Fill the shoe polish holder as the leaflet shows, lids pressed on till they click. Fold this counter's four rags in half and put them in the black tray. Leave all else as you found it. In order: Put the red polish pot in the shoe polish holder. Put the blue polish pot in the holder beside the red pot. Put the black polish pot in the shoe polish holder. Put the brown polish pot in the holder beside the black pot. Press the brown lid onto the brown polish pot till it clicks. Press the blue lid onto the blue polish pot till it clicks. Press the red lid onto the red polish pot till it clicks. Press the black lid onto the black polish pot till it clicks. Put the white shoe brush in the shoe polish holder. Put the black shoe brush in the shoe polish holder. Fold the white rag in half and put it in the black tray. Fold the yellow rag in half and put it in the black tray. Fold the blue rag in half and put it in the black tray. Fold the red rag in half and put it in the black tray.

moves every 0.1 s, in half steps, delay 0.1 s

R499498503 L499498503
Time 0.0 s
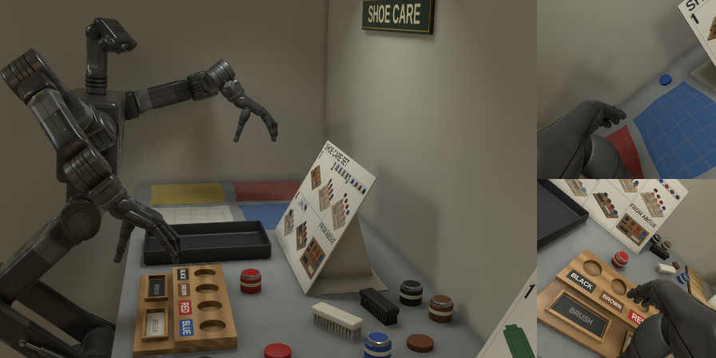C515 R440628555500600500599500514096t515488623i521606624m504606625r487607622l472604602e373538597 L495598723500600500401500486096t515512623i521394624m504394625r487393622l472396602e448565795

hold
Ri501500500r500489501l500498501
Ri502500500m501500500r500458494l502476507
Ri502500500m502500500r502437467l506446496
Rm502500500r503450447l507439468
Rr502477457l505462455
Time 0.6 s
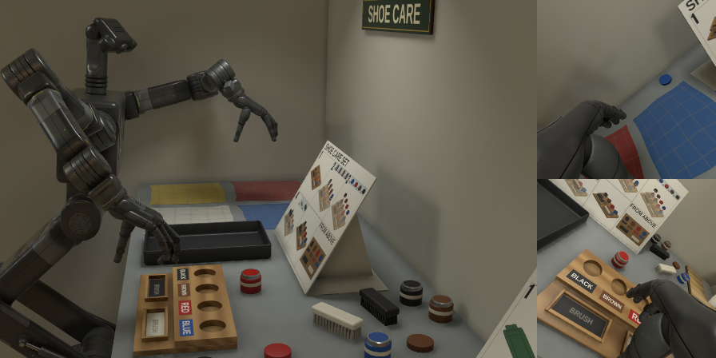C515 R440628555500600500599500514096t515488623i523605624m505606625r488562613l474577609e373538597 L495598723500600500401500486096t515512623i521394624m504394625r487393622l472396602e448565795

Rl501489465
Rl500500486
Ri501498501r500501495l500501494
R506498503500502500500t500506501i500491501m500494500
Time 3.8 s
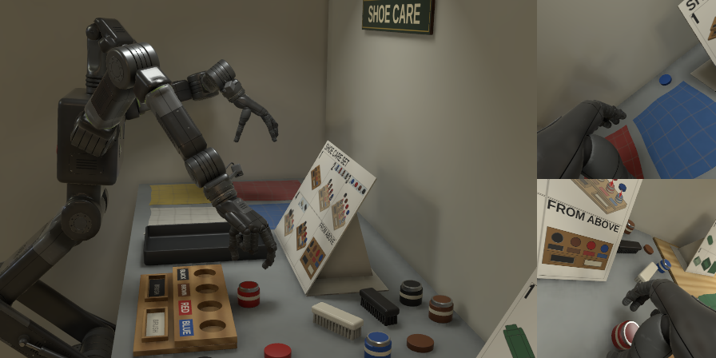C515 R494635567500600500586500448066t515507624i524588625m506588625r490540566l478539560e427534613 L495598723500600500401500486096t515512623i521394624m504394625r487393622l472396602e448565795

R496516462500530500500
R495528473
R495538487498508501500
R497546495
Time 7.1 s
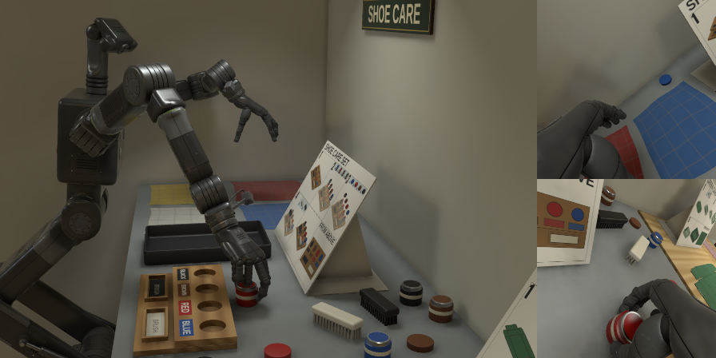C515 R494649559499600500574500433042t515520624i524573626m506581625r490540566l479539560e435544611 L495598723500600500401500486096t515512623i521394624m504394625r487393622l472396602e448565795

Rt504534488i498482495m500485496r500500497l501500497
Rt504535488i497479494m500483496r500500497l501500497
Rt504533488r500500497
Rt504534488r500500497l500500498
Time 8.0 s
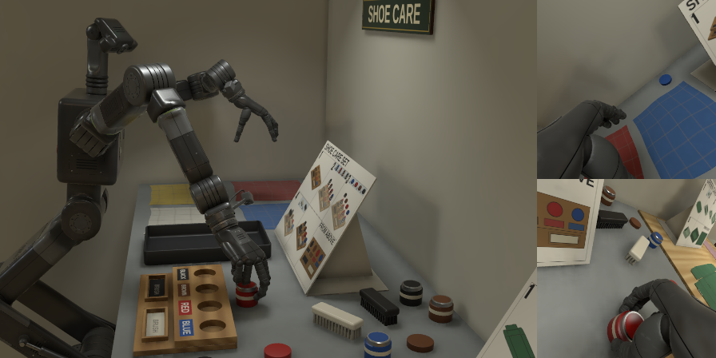C515 R494649559500600500574500433037t515523624i524571625m506578625r490540558l479540553e435544611 L495598723500600500401500486096t515512623i521394624m504394625r487393622l472396602e448565795

R498466501r500501499l500501499
R496448502
R488442495
R477452485500496500500r499501499l500501499
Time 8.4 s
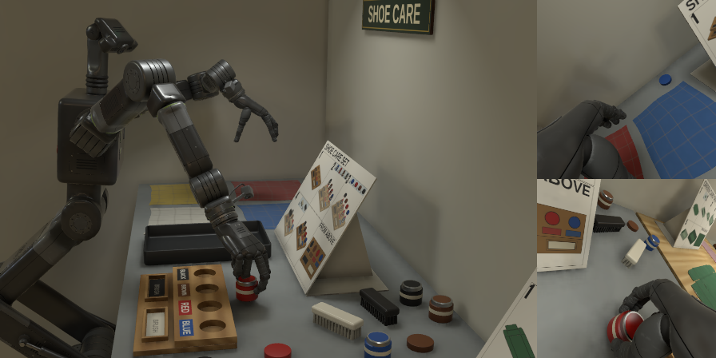C515 R493643558500600500574500433037t515523624i524571625m506578625r490541557l478541552e435541613 L495598723500600500401500486096t515512623i521394624m504394625r487393622l472396602e448565795

R462470470500494500500
R449486459500494500500
R444494452500494500500
R441496452500492500500
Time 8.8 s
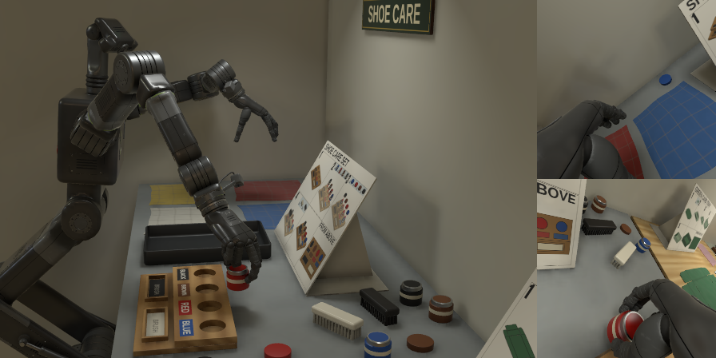C515 R488637553500600500576500435037t515523624i524571625m506578625r490542556l478542551e428537611 L495598723500600500401500486096t515512623i521394624m504394625r487393622l472396602e448565795

R446496456500492500500e439514452
R450502460500494500500e446518456
R463508472500496500500e463520467
R479514486e483518480
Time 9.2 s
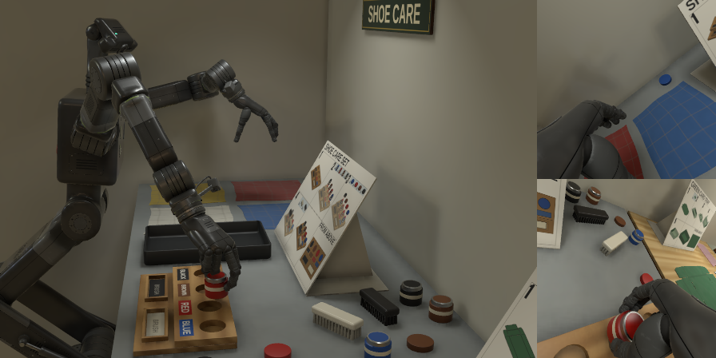C515 R477637544500600500579501439037t515523624i524571625m506578625r490542556l478542551e416539602 L495598723500600500401500486096t515512623i521394624m504394625r487393622l472396602e448565795

R492514497e496514488
Re502508495
hold
hold
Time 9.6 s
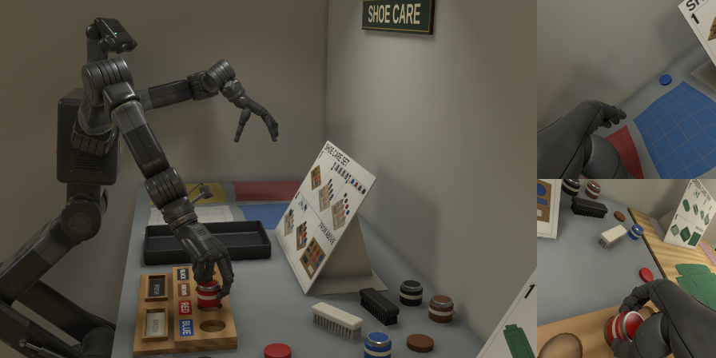C515 R475640542500600500580501440037t515523624i524571625m506578625r490542556l478542551e414541599 L495598723500600500401500486096t515512623i521394624m504394625r487393622l472396602e448565795

hold
R498498501
R498502501
R498506501
R498510501
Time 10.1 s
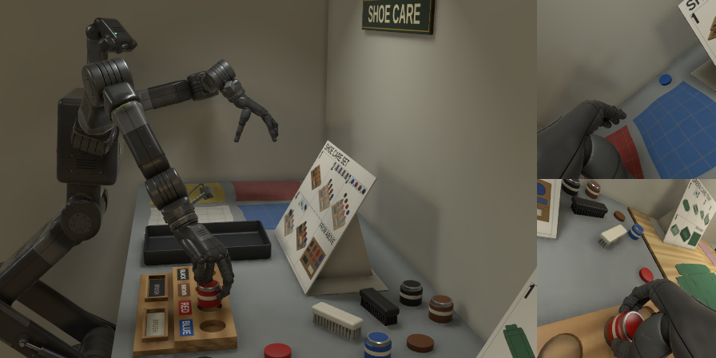C515 R475641542500600500580501440037t515523624i524571625m506578625r490542556l478542551e414542599 L495598723500600500401500486096t515512623i521394624m504394625r487393622l472396602e448565795

R498512501
R496514502
R496512502
R498512501
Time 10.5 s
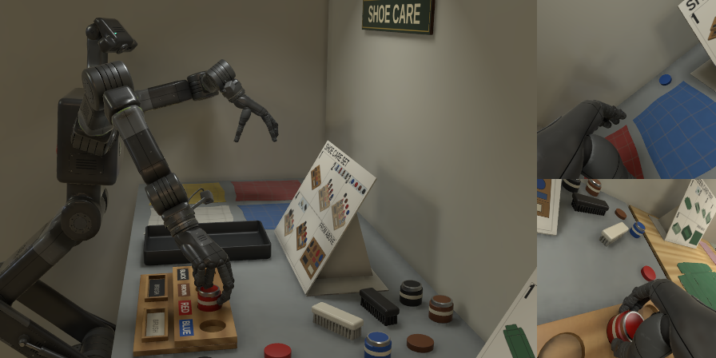C515 R475643542500600500580501440037t515523624i524571625m506578625r490542556l478542551e414544598 L495598723500600500401500486096t515512623i521394624m504394625r487393622l472396602e448565795

R498508501
R498504501
R496500502
hold
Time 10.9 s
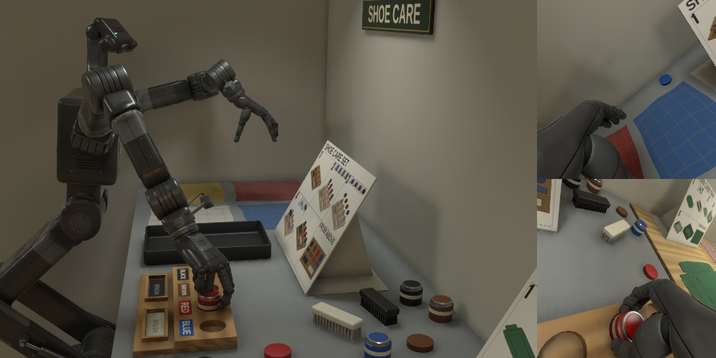C515 R475646542500600500580500440037t515523624i524571625m506578625r490542556l478542551e414545597 L495598723500600500401500486096t515512623i521394624m504394625r487393622l472396602e448565795

hold
Rt502518496i499490498m500491498
Rt500499500i500499500m500499500
Ri500501500m500501500
Rt500499500i500502500m500502500
Rt500499500i500502500m500502500
Rt500498500i500503500m500503500
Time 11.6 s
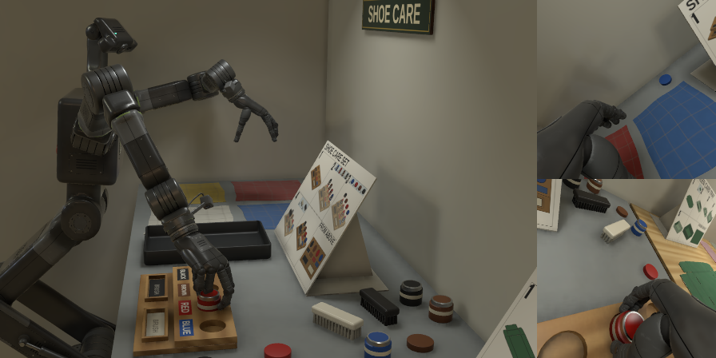C515 R475646542500600500580500440041t515520624i524573625m506580625r490542556l478542551e414545597 L495598723500600500401500486096t515512623i521394624m504394625r487393622l472396602e448565795

Rt500490500i499510500m500508500r500500503l500499503
Rt500486500i499518500m500513501r500499504
Ri499519499m500511500r501497505l501498506
Ri500515499m500508500r500499505l500499503
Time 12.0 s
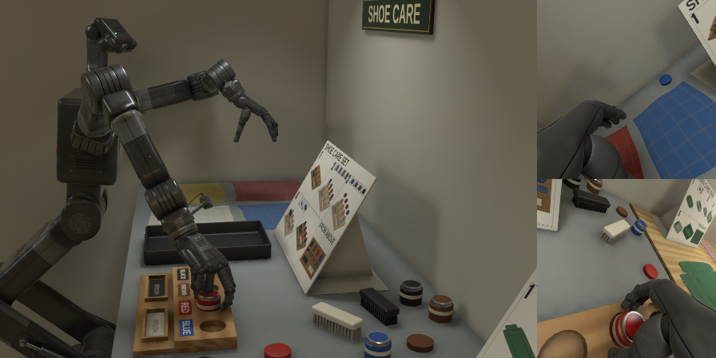C515 R475646542500600500580500440063t515509624i523586626m506589625r490541559l478541554e414545597 L495598723500600500401500486096t515512623i521394624m504394625r487393622l472396602e448565795

Ri500502500m500506500r500500504l500500503
Ri501496500m500505500r500501503l500500502
Ri501494500r500500502
Rr500500502
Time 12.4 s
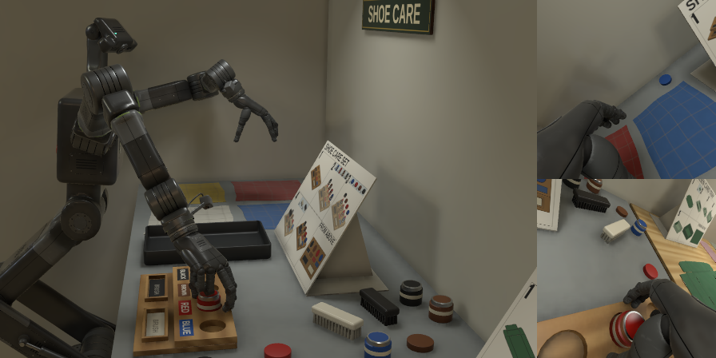C515 R474646542500600500580500440072t515505624i524591625m506595625r490541564l478540558e414545597 L495598723500600500401500486096t515512623i521394624m504394625r487393622l472396602e448565795

Rl501500501
Rm500502501
Ri500499501
Rm500501501l500499501
R499490503
R499480503
R499458503m500499500
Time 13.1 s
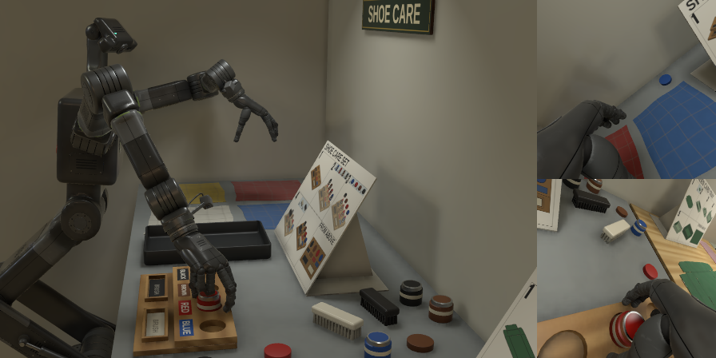C515 R474646542500600500580500440072t515505624i524588626m506596626r490540566l479539559e414545597 L495598723500600500401500486096t515512623i521394624m504394625r487393622l472396602e448565795

R498440501m500496499
R498428501m500495499
R498432501m500495500
R498446501m500496500
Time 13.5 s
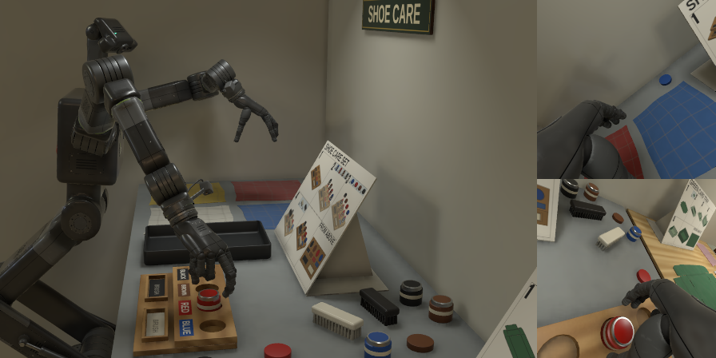C515 R475636542500600500580500440070t515505624i524588626m506593625r490540566l478539560e414539601 L495598723500600500401500486096t515512623i521394624m504394625r487393622l472396602e448565795

R498464501m500497500
R498482501
hold
hold
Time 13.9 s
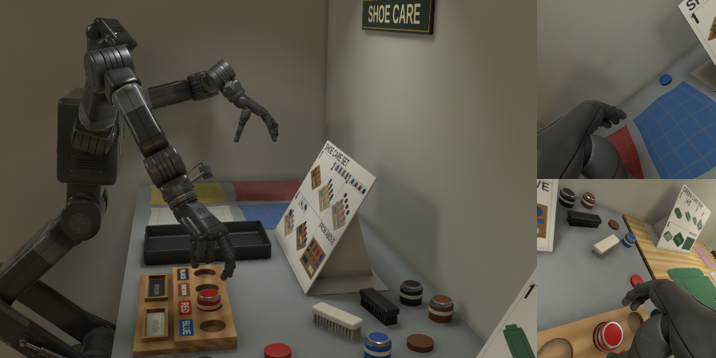C515 R475629542500600500580501440068t515505624i524588626m506589625r490540566l478539560e414535604 L495598723500600500401500486096t515512623i521394624m504394625r487393622l472396602e448565795

hold
B500496500
B500489500
R497498499 B500481500
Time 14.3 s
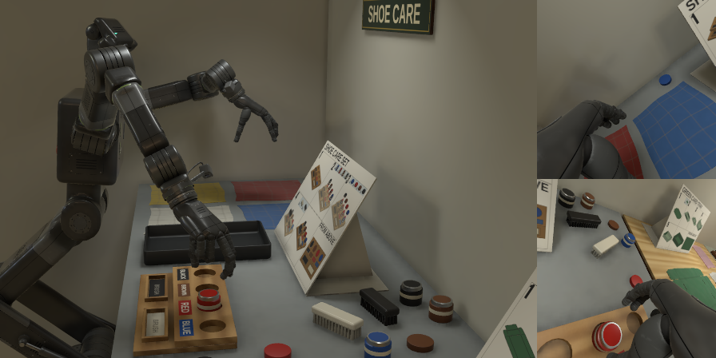C515 R475628542500600500580500440068t515505624i524588626m506589625r490540566l478539560e414535604 L495598723500600500401500486096t515512623i521394624m504394625r487393622l472396602e448565795

B500473500
B500465500
B500459499
B500454499
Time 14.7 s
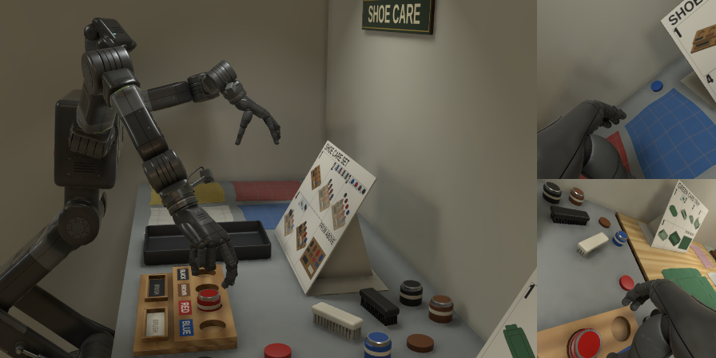C515 R476629529500600500580500440068t515505624i524588626m506589625r490540566l478539560e416535593 L497598710500600500401500486096t515512623i521394624m504394625r487393622l472396602e449565784

B500448499
B500445500
B500442500
B500441500
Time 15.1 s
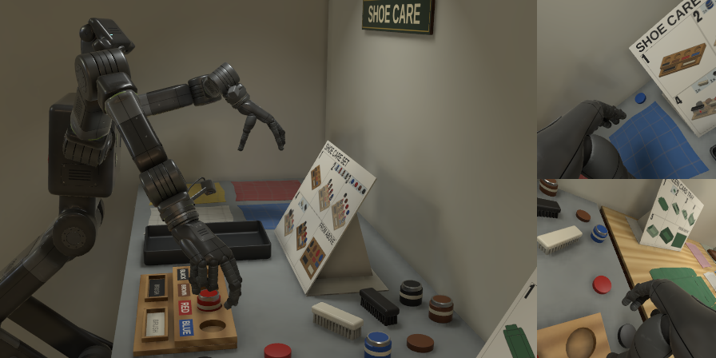C515 R479629507500600500580501439068t515505624i524588626m506589625r490540566l478539560e419535572 L500598688500600500401500486096t515512623i521394624m504394625r487393622l472396602e452565763

B499440499
B499441499
R497494504 B500442499
B500445500
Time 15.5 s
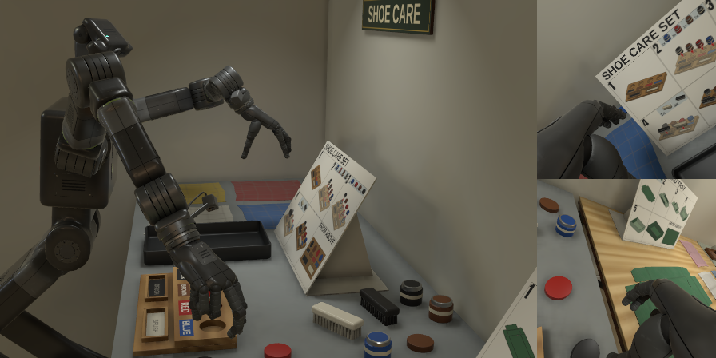C515 R482629482500600500579501439068t515505624i524588626m506589625r490540566l478539560e421535547 L503598663500600500401500487096t515512623i521394624m504394625r487393622l472396602e456565738

B500448500
B500453500
B500459500
B500465500
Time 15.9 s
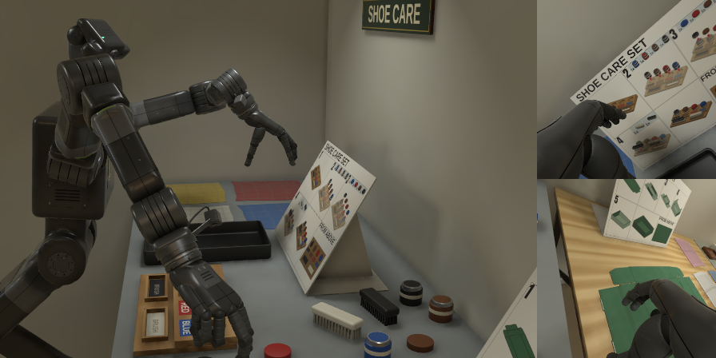C515 R485629461499600501579501439068t515505624i524588626m506589625r490540566l478539560e424534526 L506598642500600500401500487096t515512623i521394624m504394625r487393622l472396602e459565717

B500473500
B500480499
B500488500
hold
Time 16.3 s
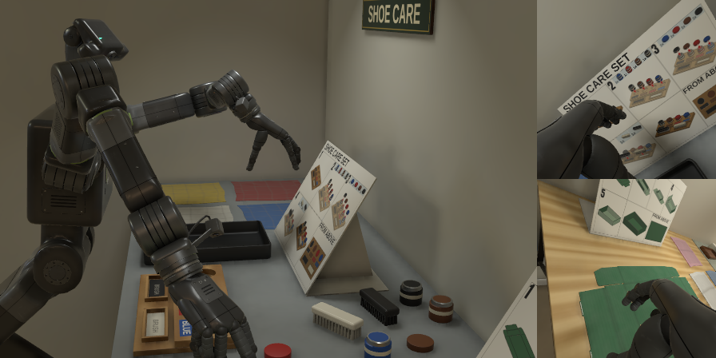C515 R486629450500600500579501439068t515505624i524588626m506589625r490540566l478539560e426534514 L507598631500600500401500487096t515512623i521394624m504394625r487393622l472396602e460565705

hold
hold
hold
hold
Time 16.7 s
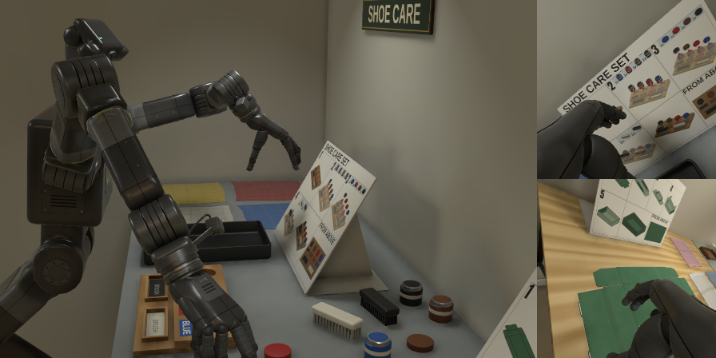C515 R486628451500600500579500439068t515505624i524588626m506589625r490540566l478539560e426534513 L507598632500600500401500487096t515512623i521394624m504394625r487393622l472396602e460565704

hold
hold
hold
R507496510 L497498504
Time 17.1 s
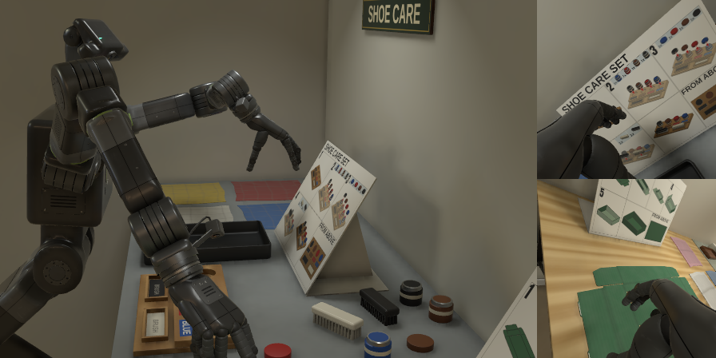C515 R486629450500600500579501439068t515505624i524588626m506589625r490540566l478539560e426535512 L507598631500600500401500487096t515512623i521394624m504394625r487393622l472396602e461565703

R519498519500498500500
R540498533500494500500
R556498548500492500500
R567496555500492500500
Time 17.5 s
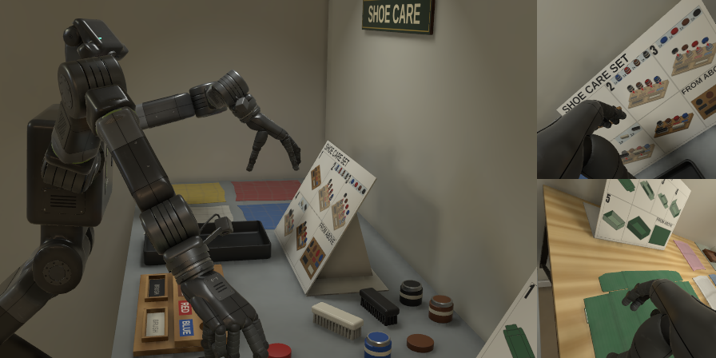C515 R492629454499600500581501441068t515505624i524588626m506589625r490540566l478539560e429535514 L507598631500600500401500487096t515512623i521394624m504394625r487393622l472396602e461565703

R571496560500490500500
R574496561499490498500
R573498559499490498500
R573496559499492498500
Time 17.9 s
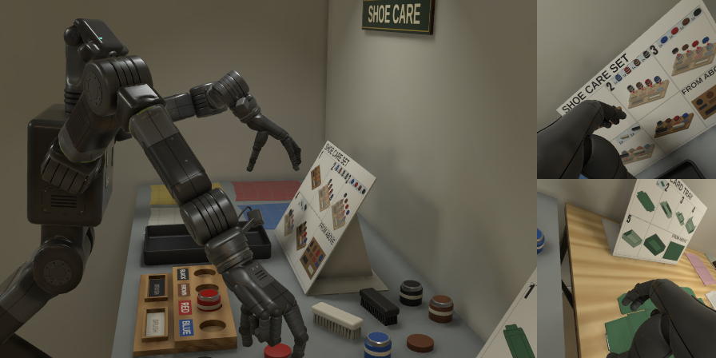C515 R506629465499600500584500446068t515505624i524588626m506589625r490540566l478539560e438535520 L507598631500600500401500487096t515512623i521394624m504394625r487393622l472396602e461565703

R571496560500490500500
R572496562500490500500
R573498559502490499500
R573498559501492497500
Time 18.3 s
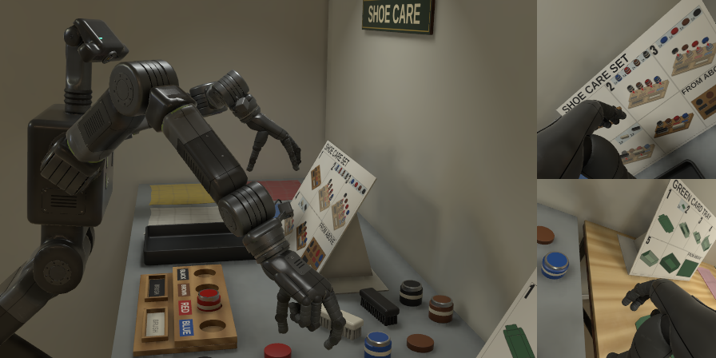C515 R521629476499600500588501452068t515505624i524588626m506589625r490540566l478539560e448536527 L507598631500600500401500487096t515512623i521394624m504394625r487393622l472396602e461565703

R573496559499490498500e541524526
R571496560499490498500e532524519
R571496560500490500500e525528510
R571498560500492500500e528534506
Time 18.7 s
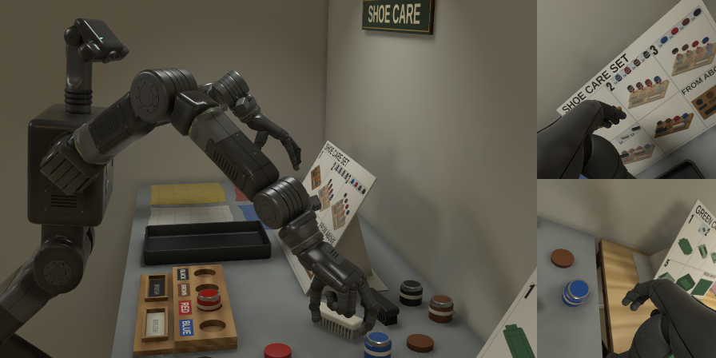C515 R535629487500600500591500458068t515505624i524588626m506589625r490540566l478539560e456540533 L507598631500600500401500487096t515512623i521394624m504394625r487393622l472396602e461565703

R570502556499492498500e527538504
R561518549501494497500e532546506
R550534540501494497500e531552504
R532538526
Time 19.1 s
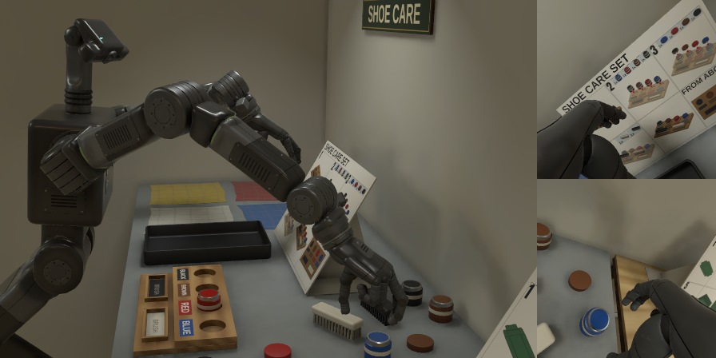C515 R549632498500600500593500462068t515505624i524588626m506589625r490540566l478539560e461547534 L507598631500600500401500487096t515512623i521394624m504394625r487393622l472396602e461565703

R517530516
R506512508502500499500
hold
hold
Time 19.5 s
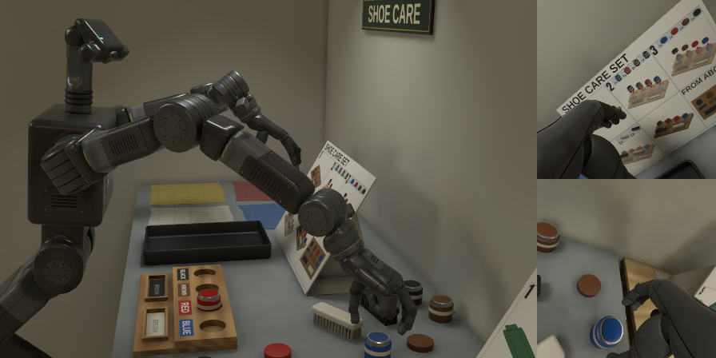C515 R553637500500600501593500463068t515505624i524588626m506589625r490540566l478539560e465553535 L507598631500600500401500487096t515512623i521394624m504394625r487393622l472396602e461565703

hold
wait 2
R498502505497498499500
R499510507497496499500
R499522507498490501500
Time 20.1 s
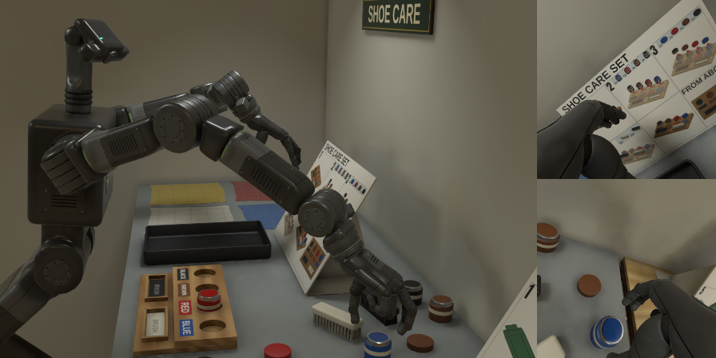C515 R553637500500600500593500464068t515505624i524588626m506589625r490540566l478539560e465554535 L507598631500600500401500487096t515512623i521394624m504394625r487393622l472396602e461565703

R497532504500486500500
R496540502500482500500
R496540502500482500500
R497530504500484500500
